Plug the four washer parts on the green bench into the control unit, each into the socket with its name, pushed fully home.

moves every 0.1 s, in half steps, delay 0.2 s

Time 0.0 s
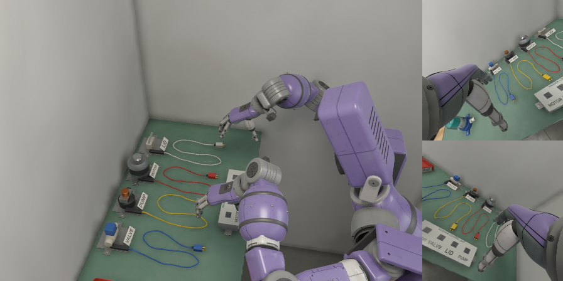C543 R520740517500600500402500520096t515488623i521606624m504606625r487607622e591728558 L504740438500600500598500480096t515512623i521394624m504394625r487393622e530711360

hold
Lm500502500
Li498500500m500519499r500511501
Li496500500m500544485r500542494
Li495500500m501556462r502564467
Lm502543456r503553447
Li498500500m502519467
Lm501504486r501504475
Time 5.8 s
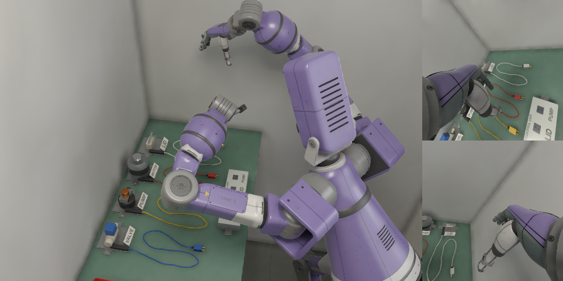C543 R500688563493599510425488565096t515488623i521606624m504606625r487607622e580689551 L494748513509599486561483422029t515483624i515422626m506456574r490460567e475713434

L489566450488544458500e494536447
L488558451497542455500e497536440
L487554453508540456500e498534438
L483546458518534458500e503530436
L479542463527526462500e507528438
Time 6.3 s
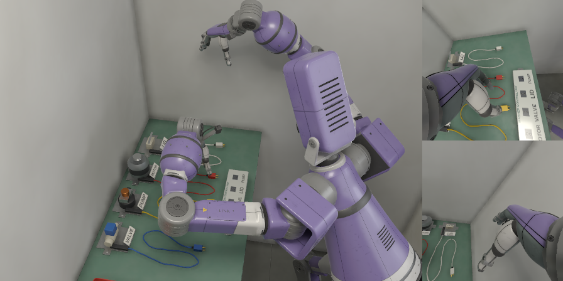C543 R500688563493599510425488565096t515488623i521606624m504606625r487607622e580689551 L492763500533589468519461410029t515483624i515422626m506456574r490460567e473721421

L473536467531518468500e509526443
L471532470534512475500e511522448
L469526476532506481500e511518453
L470522479530500487500e511512459
L474518485523498492500
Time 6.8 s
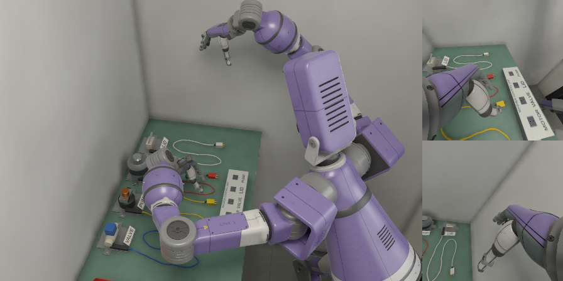C543 R500688563493599510425488565096t515488623i521606624m504606625r487607622e580689551 L487773492553583482492484402029t515483624i515422626m506456574r490460567e475728406

L481510490517498496500
L490508493
L494504498
L498502499502500501500
L500500500
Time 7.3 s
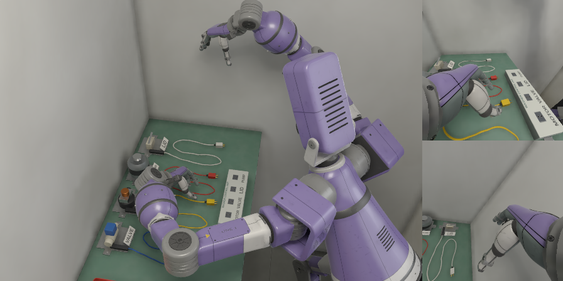C543 R500688563493599510425488565096t515488623i521606624m504606625r487607622e580690550 L482776489557582496493500400029t515483624i515422626m506456574r490460567e478731399

hold
hold
L502502501t500499501i500501500
L510510502t500495501i500505500
L520520504t500495500
L532534507498498499500t500495500i500506500
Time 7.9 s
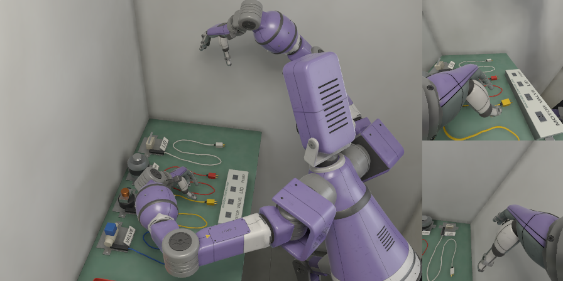C543 R500688563493599510425488565096t515488623i521606624m504606625r487607622e580690550 L482776489557582496493500400028t515483624i515423626m506456574r490460567e478731399

L537544509t500499500i500501500r500500499
L537552509t501487497i501513497m500500499r500500498
L533554510t500499500i500503500m500500501r500500499e498510510
L524548506t501490498i501510498m500500499
L516542504t501480494i502519494m500500497r500500498
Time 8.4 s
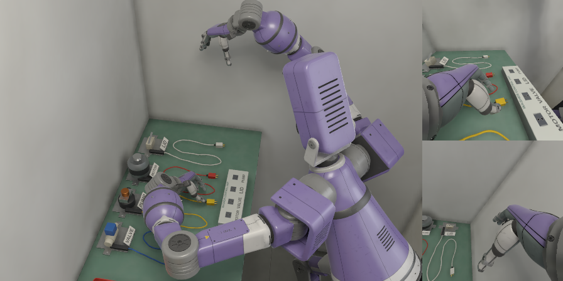C543 R500688563493599510425488565096t515488623i521606624m504606625r487607622e580690550 L490785491558582496494500400018t515476624i516430625m506456574r490460566e478734399

L508532501t499503501i499497501m500499500r500500501
L502520501m500500501
Lt497513503i498485503
Lt494515503i499493501
L506516496t492516503i500499500
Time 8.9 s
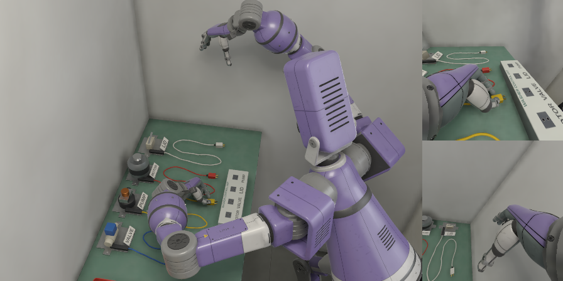C543 R500688563493599510425488565096t515488623i521606624m504606625r487607622e580689551 L493793493557582497494500400004t519465622i515436625m506456573r490460566e477736401

Lt491512502
Lt497502500
hold
L503504499500498500500t499493500i500506500
L503502503500496500500t500494500
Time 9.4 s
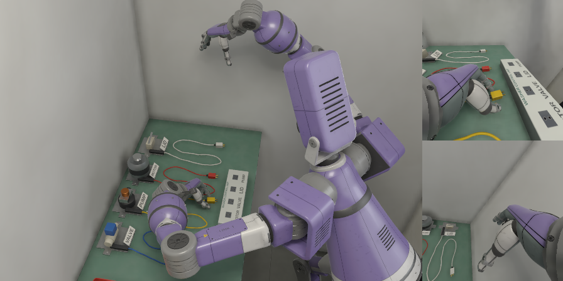C543 R500688563493599510425488565096t515488623i521606624m504606625r487607622e580689551 L493795493557582496494500400020t515478625i515431626m506456574r490460566e477736401

L503502508500494500500t500493500i500506500
L502500510500494500500t499493499i500506499
L501498507t499494499i500506500
L500498504t499494499
Lt500494498i501505498
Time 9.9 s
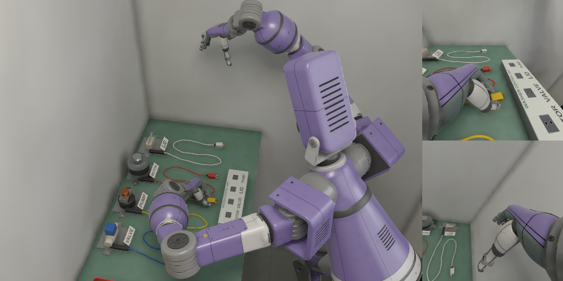C543 R500688563493599510425488565096t515488623i521606624m504606625r487607622e580689551 L494795494558582498497499400010t516472625i515438625m506456574r490460566e477736401

Lt502481494i503517493m500500498r500500497
Lt502479492i504520491m500500497
Lt502484495i503515494r500500497
Li502516494m500500497r500500497
Lm500500497r500500497
